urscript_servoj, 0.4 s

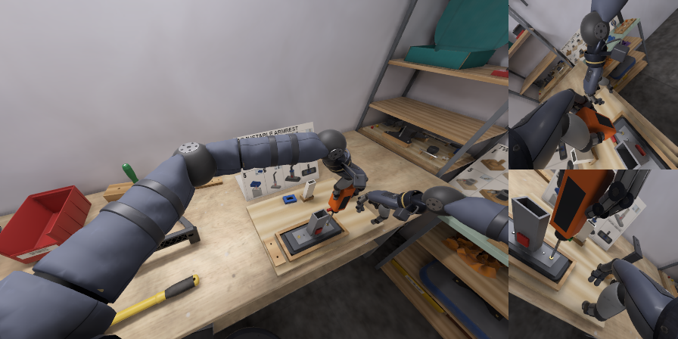R joints 89 73 -109 100 88 -34 -3, 536 -349 120, 0 0 -100, 87 50 0, 38, tips 15 20 124, 24 73 126, 6 74 125, -10 40 66, -21 39 60. L joints 87 -5 -86 70 82 -55 6, 516 -226 233, 2 -1 -100, -33 94 -1, 35, tips 15 -20 124, 19 -71 125, 4 -71 125, -12 -70 121, -28 -67 109. Torso joints 807. Base. Head 7 41. Camera 133 11 647, 75 10 -66, 13 -99 0
servoj([1.5529, 1.2672, -1.8984, 1.7457, 1.5344, -0.5881, -0.0564]) # right
rq_move(154) # right
set_thumb([0.015, 0.020, 0.124]) # right
set_index([0.024, 0.073, 0.126]) # right
set_middle([0.006, 0.074, 0.125]) # right
set_ring([-0.010, 0.040, 0.066]) # right
set_little([-0.021, 0.039, 0.060]) # right
servoj([1.5243, -0.0930, -1.5095, 1.2293, 1.4283, -0.9615, 0.1030]) # left
rq_move(161) # left
set_thumb([0.015, -0.020, 0.124]) # left
set_index([0.019, -0.071, 0.125]) # left
set_middle([0.004, -0.071, 0.125]) # left
set_ring([-0.012, -0.070, 0.121]) # left
set_little([-0.028, -0.067, 0.109]) # left
set_torso([0.807])
set_base([0.000, 0.000, 0.0000])
set_head([0.1295, 0.7193])

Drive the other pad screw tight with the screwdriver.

servoj([1.5519, 1.2649, -1.8980, 1.7410, 1.5395, -0.5881, -0.0612]) # right
set_thumb([0.015, 0.021, 0.124]) # right
set_index([0.024, 0.074, 0.126]) # right
set_middle([0.007, 0.073, 0.125]) # right
servoj([1.5171, -0.0938, -1.5149, 1.2245, 1.4255, -0.9575, 0.0983]) # left
rq_move(201) # left
set_thumb([0.016, -0.064, 0.106]) # left
set_index([0.019, -0.046, 0.116]) # left
set_middle([0.005, -0.058, 0.120]) # left
set_ring([-0.011, -0.063, 0.120]) # left
set_base([0.000, 0.000, 0.0003])
